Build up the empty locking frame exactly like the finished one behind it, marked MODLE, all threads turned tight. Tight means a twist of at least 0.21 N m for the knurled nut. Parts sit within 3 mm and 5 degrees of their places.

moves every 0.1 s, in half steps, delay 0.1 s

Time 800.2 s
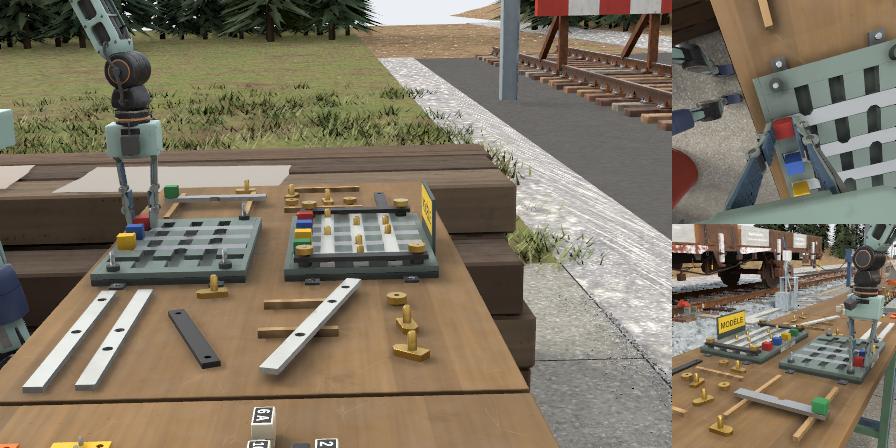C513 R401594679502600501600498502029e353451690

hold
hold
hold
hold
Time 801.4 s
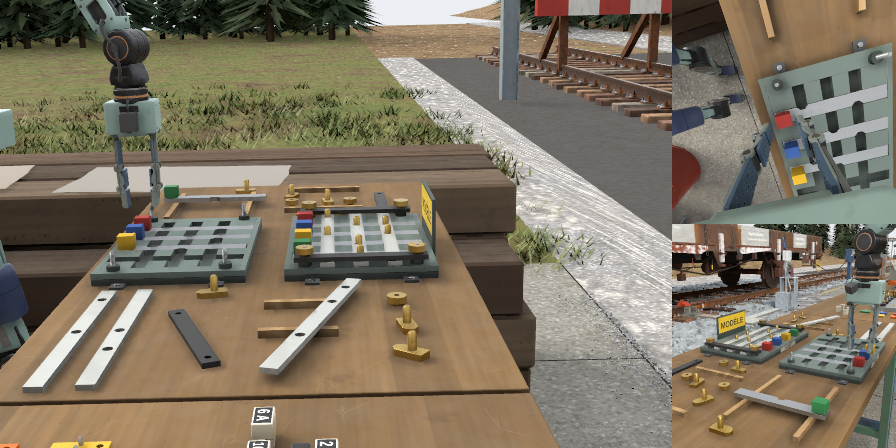C513 R401583679503600501600497502042e347445692

hold
R500500500
B505498503
B518495508
B533491515
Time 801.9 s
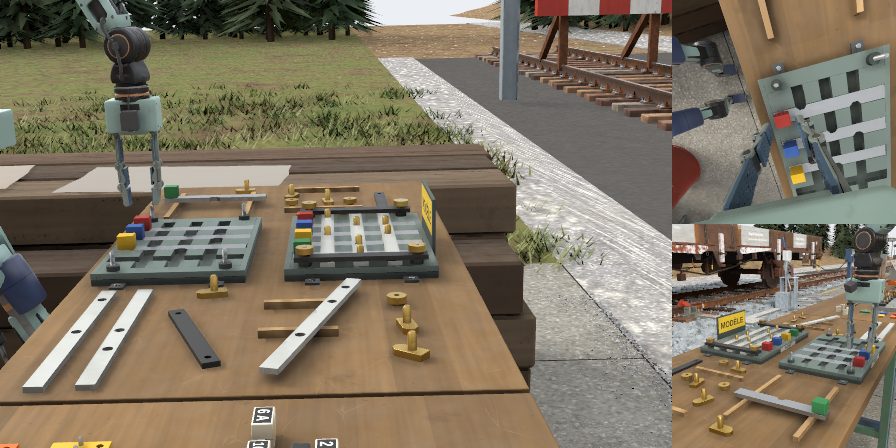C513 R402583679503600501600497503042e348445692

B546487522
B552485525
B553485525
B548486523
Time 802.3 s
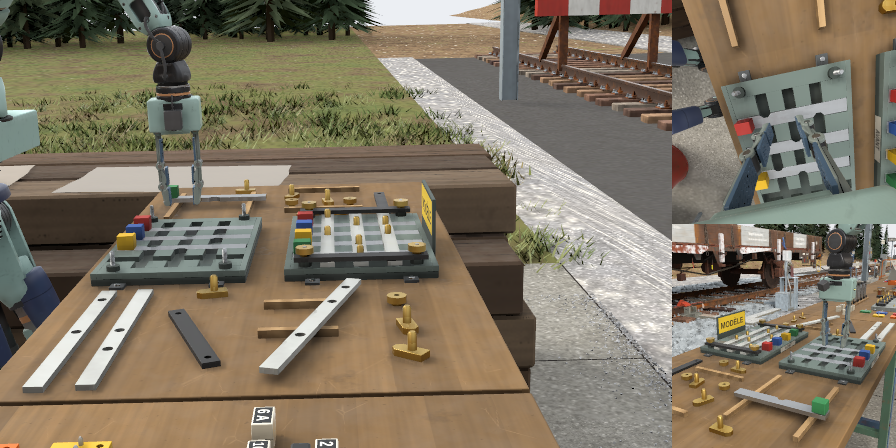C513 R424583679502600501600497509042e366445689

B538489519
B524493512
hold
hold
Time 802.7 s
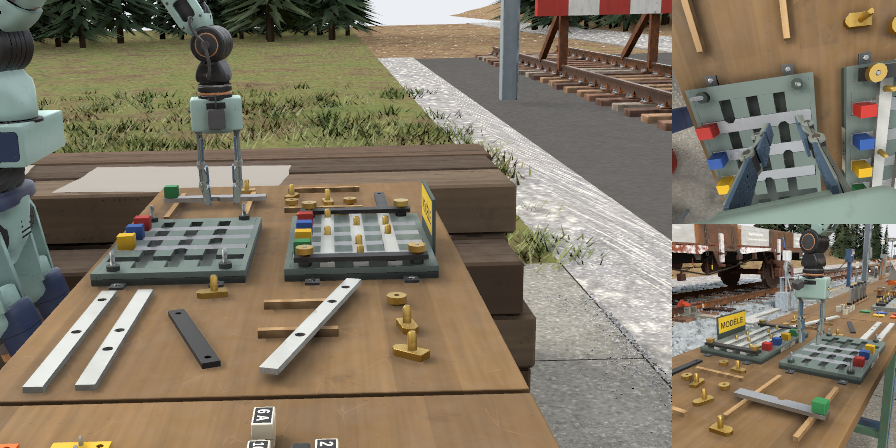C513 R440583680502600501599498514042e384445687

hold
hold
hold
hold
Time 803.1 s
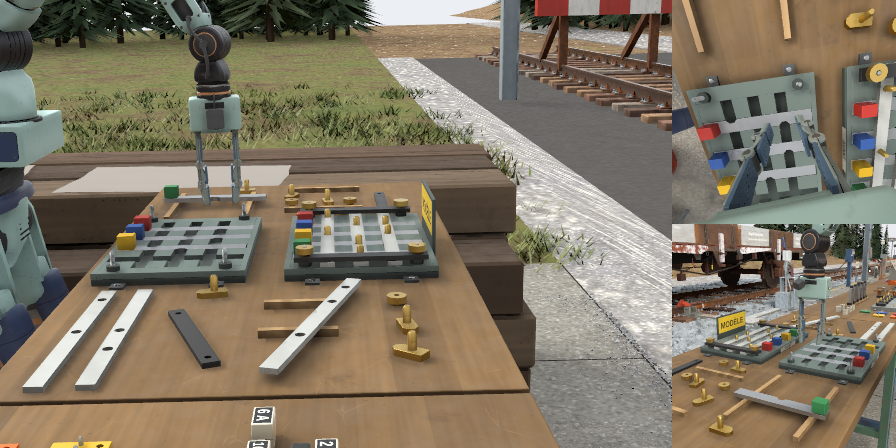C513 R439583680502600501599498514042e384445687

R498500504500500500506
R491500518
R482498538500502500500
R467498566
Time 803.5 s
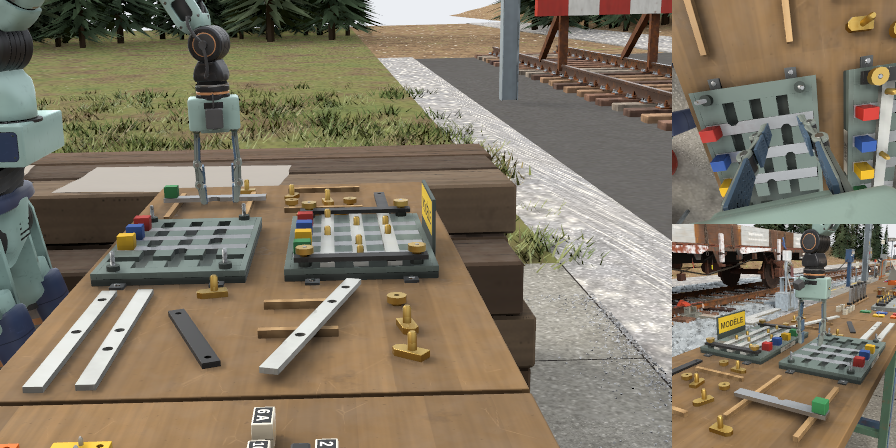C513 R437583683502600502599498514048e384444688

R456498590500504500500
R448500606499506502500
R444500613499506502500
R444500613499506502500
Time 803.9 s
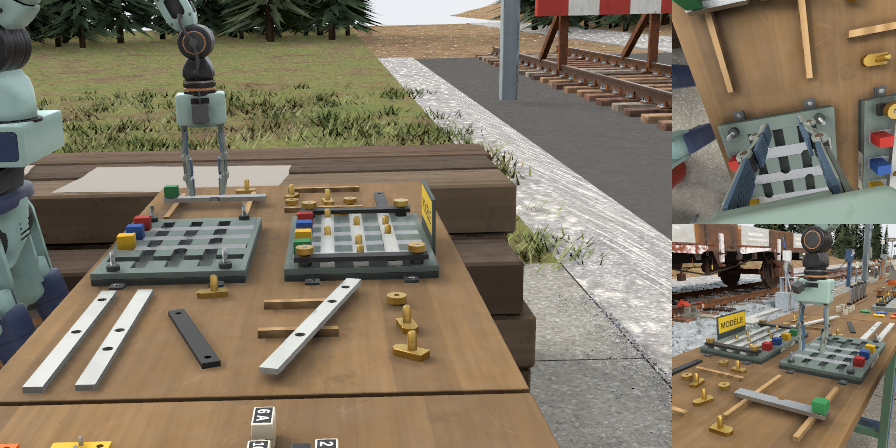C513 R428583702502600501599498510048e380440698

R444498613499506502500
R442500616501506503500
R444500617502508501500
R444500613502508501500
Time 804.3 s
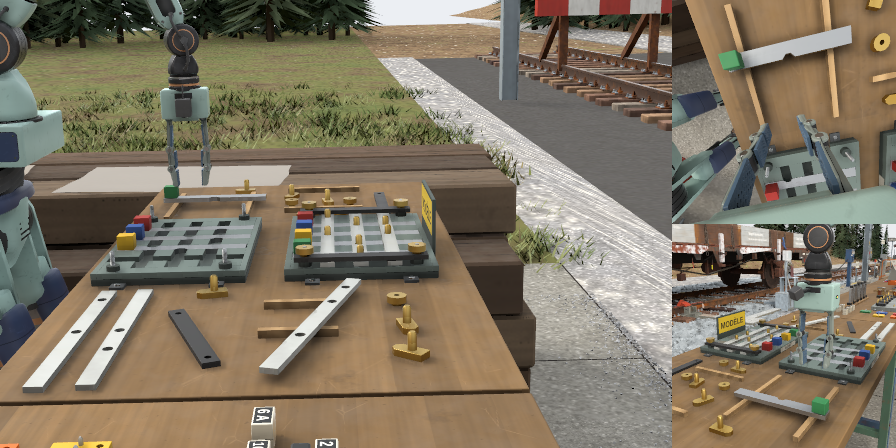C513 R415583727501600500600499506048e375437712

R448500606499506502500
R454502593
R463506578502502501500
R472508551
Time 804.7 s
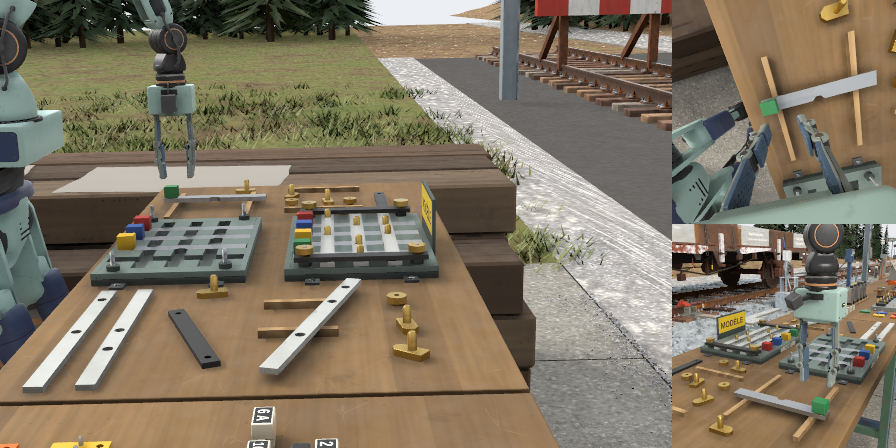C513 R404583749501600499600499502048e370436726

R484510530
R494508515
hold
hold
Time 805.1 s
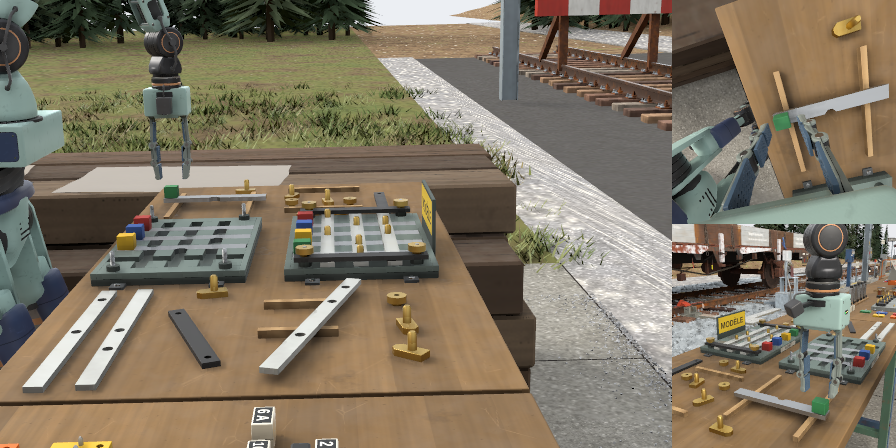C513 R401585755500600500600500501048e369437730

hold
R498512499
R496526498
R496536495
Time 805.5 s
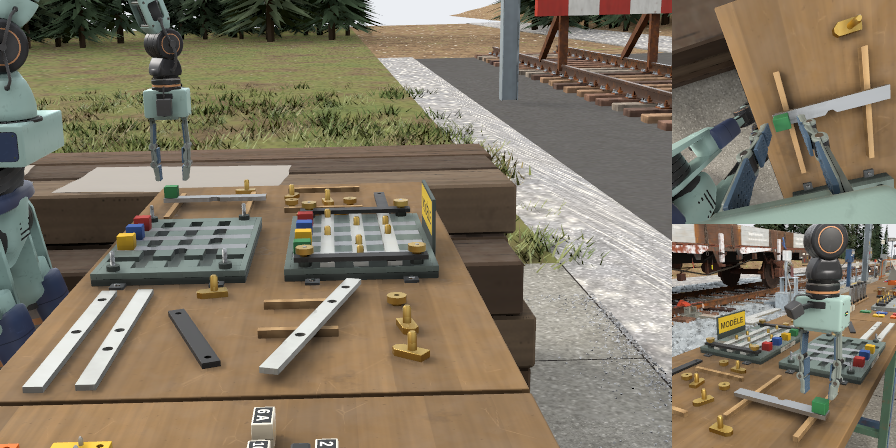C513 R401587755500600500600500501048e370438731

R496538495
R496528498
R498516499
R500508500
